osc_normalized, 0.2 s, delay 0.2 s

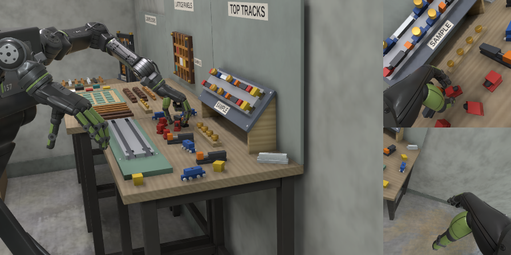R 502 -319 205, 0 1 -100, 96 29 0, 96, tips 15 -12 123, 21 106 124, 4 106 125, -13 107 122, -28 104 102. L 410 449 35, 3 0 -100, -96 -26 -3, 32, tips 15 -24 124, 23 -70 125, 6 -70 125, -10 -40 66, -21 -39 60. Base. Camera 1094 -1170 516, -35 89 -28, 94 35 -6

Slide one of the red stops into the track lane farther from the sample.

[0.000, 0.000, 0.000, 0.000, 0.000, 0.000, -1.00, 0.000, 0.000, 0.000, 0.000, 0.000, 0.000, 0.000, 0.000, 0.000, 0.000, 0.000, 0.000, 0.000, 0.000, 0.000, 0.000, 0.000, 0.000, 0.000, 0.000, 0.000, 0.38, 0.000, -0.016, 0.000, 0.000, 0.013, 0.000, 0.000, 0.016, 0.000, 0.000, 0.000, 0.000, 0.000, 0.000, 0.000, 0.000, 0.000, 0.000]
